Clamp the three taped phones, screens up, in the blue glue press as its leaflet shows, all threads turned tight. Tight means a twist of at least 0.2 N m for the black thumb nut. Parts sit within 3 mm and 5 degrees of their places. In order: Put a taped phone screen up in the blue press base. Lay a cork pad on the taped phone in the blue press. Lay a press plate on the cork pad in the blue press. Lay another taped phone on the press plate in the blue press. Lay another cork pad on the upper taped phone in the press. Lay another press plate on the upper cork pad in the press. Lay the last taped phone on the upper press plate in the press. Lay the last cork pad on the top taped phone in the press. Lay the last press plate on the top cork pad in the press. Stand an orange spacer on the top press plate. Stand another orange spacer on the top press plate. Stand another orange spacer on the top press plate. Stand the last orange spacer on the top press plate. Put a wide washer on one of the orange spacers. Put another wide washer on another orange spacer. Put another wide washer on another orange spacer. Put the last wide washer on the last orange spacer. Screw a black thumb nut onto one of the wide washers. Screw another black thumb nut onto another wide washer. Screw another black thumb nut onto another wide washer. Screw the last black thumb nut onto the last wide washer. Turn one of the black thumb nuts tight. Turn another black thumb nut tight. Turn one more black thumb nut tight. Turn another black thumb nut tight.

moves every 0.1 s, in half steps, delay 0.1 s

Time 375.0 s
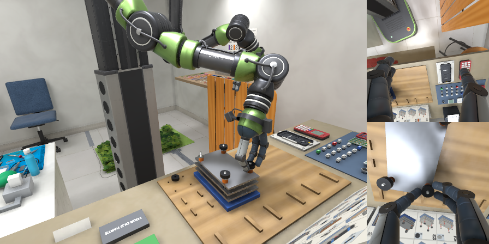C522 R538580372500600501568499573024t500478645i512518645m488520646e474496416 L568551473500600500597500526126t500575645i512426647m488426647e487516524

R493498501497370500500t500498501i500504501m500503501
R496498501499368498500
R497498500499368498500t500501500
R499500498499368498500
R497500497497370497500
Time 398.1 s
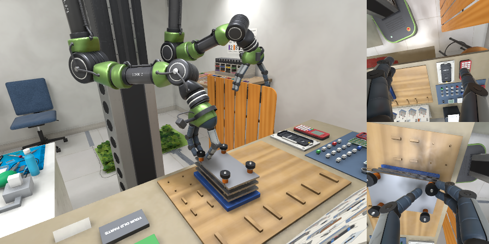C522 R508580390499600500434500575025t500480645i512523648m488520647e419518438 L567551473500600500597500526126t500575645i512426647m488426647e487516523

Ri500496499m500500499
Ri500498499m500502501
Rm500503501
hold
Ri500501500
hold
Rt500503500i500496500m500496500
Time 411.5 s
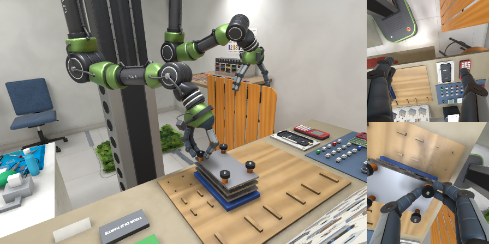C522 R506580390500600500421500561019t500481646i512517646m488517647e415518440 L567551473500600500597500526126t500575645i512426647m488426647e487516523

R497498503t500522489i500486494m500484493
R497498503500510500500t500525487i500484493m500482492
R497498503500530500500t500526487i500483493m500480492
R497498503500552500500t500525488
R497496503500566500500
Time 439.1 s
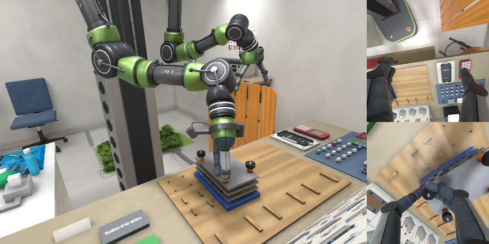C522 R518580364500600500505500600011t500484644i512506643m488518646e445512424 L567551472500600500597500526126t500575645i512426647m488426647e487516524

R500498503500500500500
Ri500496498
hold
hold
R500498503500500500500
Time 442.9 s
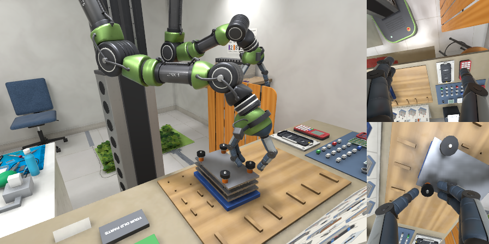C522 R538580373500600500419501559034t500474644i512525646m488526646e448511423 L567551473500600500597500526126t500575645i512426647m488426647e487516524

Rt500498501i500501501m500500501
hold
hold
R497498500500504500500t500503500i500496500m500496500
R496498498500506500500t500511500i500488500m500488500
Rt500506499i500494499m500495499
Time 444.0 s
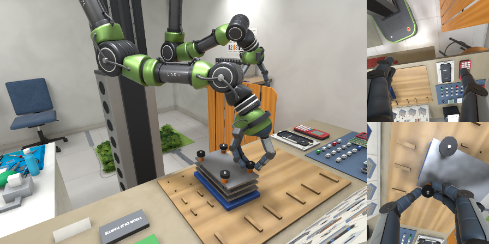C522 R538580373500600500421501562017t500481645i512515646m488516645e448511423 L568551473500600500597500526126t500575645i512426647m488426647e487516524

R497498503500564500500i500481492
R497498503500572500500
R497498503500574500500i500484493
R497496503500574500500
R500496503500574500500m500482492
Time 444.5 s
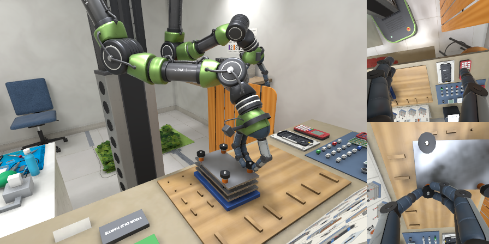C522 R538580372500600500455500589013t500483644i512512645m488515645e451510423 L567551473500600500597500526126t500575645i512426647m488426647e487516524

R500496503497572500500
R500496503497560500500
R500496503497546500500
R500496503500534500500
R500496503500528500500
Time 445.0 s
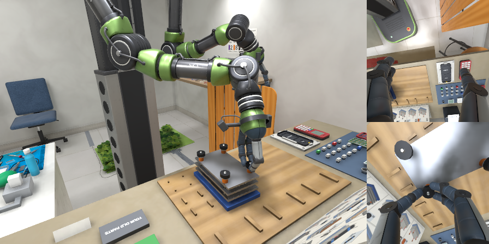C522 R538580373500600499495501600013t500483644i512512645m488515645e458507423 L567551473500600500597500526126t500575645i512426647m488426647e487516524

R500496503500526500500
R500496503500526500500
R500496503500526500500
R500496503500526500500
R500496503500526500500
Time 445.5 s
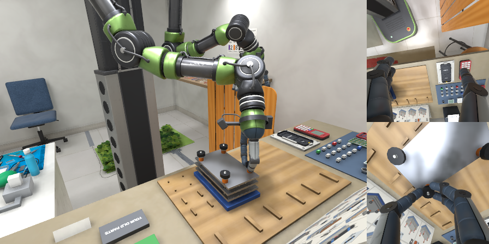C522 R538580373500600500513500599013t500483644i512512645m488515645e461505422 L567551473500600500597500526126t500575645i512426647m488426647e487516524

R500496503500526500500
R500496503500526500500
R500496503499528498500
R500496503499540498500
R500496503500554500500
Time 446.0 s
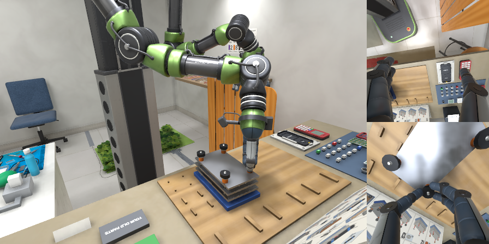C522 R538580373500600500531500595013t500483644i512512645m488515645e465503420 L567551473500600500597500526126t500575645i512426647m488426647e487516524

R498496501500552500500
R500496500500544500500
R500496500500532500500
R500496500500528500500
R500496500500526500500
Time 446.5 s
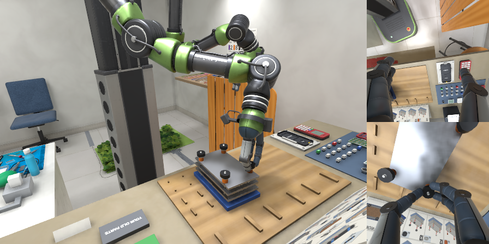C522 R538580373500600500557500582013t500483644i512512645m488515645e470499418 L567551473500600500597500526126t500575645i512426647m488426647e487516524

R500496500500530500500
R500496500500542500500m500480492
R500496500500552500500
R500496500500544500500
R500496500500528500500
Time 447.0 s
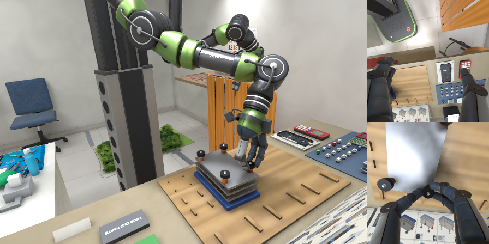C522 R538580373500600500576500564013t500483644i512512645m488515645e476494415 L567551473500600500597500526126t500575645i512426647m488426647e487516524

hold
hold
hold
R500496500499498498500t500518492i500489495m500485493
R500496500499496498500t500506498i500496499m500495498
Rt500499500i500501500m500501500
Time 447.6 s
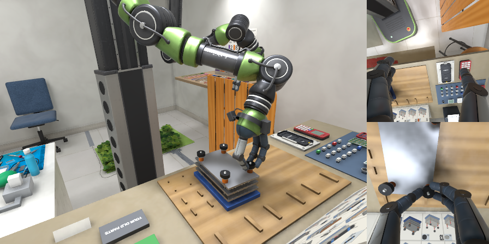C522 R538580373500600500581500558013t500483644i512512645m488515645e478491414 L567551473500600500597500526126t500575645i512426647m488426647e487516524

R499496498500492500500t500498500i500502500m500502500
R499498498500458500500t500497500i500503500m500503500
R499498498500418500500t500497500i500504500m500504500
R498498501499386498500t500492501i500511501m500507501
R496498501499374498500t500492501i500513501m500507501
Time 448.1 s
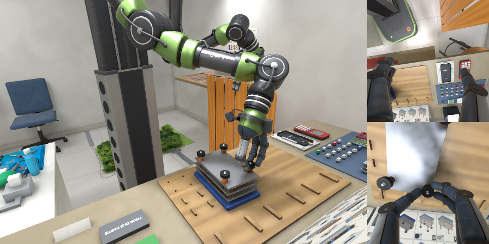C522 R538580373500600500568500573021t500479644i512516645m488518645e474495416 L568551473500600500597500526126t500575645i512426647m488426647e487516524

R494498502499370498500t500495501i500509501
R494498499497368500500t500499500i500503500
R494498499497368500500t500501500m500502500
R496500498499368498500
R497500500499370498500
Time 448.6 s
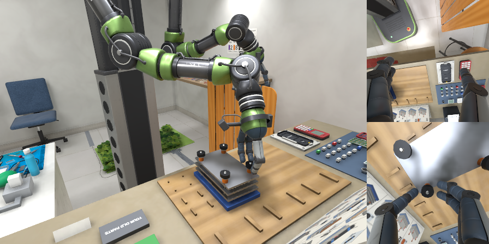C522 R538580373499600501484499599036t500472645i512526646m488525646e457507423 L567551473500600500597500526126t500575645i512426647m488426647e487516524

R499498498499378498500
R499496498497410497500
hold
R497500500500480497500
hold
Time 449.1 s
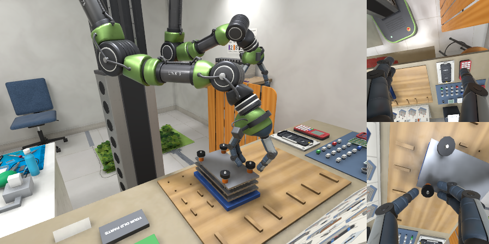C522 R538580373500600499421500562036t500473645i512526646m488526646e448511423 L567551473500600500597500526126t500575645i512426647m488426647e487516524

hold
hold
R498498501500504500500t500506500i500493500m500493500
R498498501500506500500t500511500i500489500m500489500
Rt500511500i500489500m500489500
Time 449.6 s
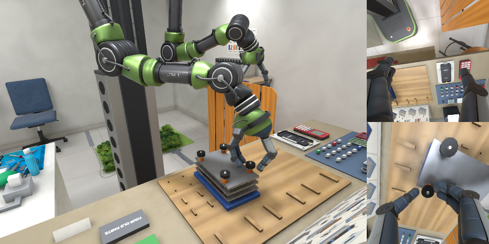C522 R538580373500600500420500561030t500476645i512523646m488523646e448511423 L567551473500600500597500526126t500575645i512426647m488426647e487516524

Rt500506499i500495499m500495499
Rt500514494i500491496m500490496
R496500501500504500500t500523488i500485493m500483492
R496498501500524500500t500524487i500483493m500482492
R497498503500546500500t500525488i500482493m500480492
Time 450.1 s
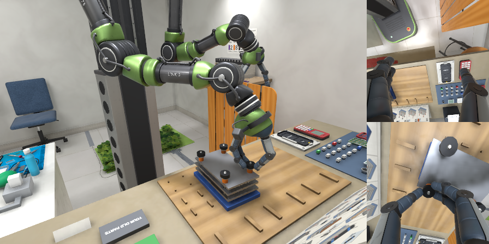C522 R538580372500600500422500563015t500483644i512515645m488516645e448511423 L568551473500600500597500526126t500575645i512426647m488426647e487516524

R495496504500564500500t500524488
R495496504500570500500
R497496503500574500500
R497496503500572500500
R497496503499560498500
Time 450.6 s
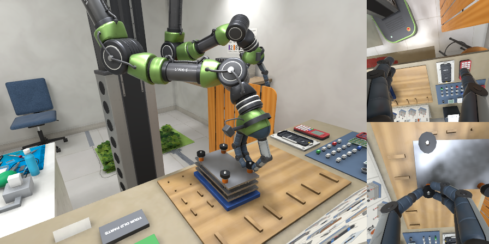C522 R538580372500600500455500590013t500484644i512513645m488515646e451510423 L567551473500600500597500526126t500575645i512426647m488426647e487516524

R498496504497546500500
R498496504498534501500
R498496504500528500500
R497496503500526500500
R500496503500526500500
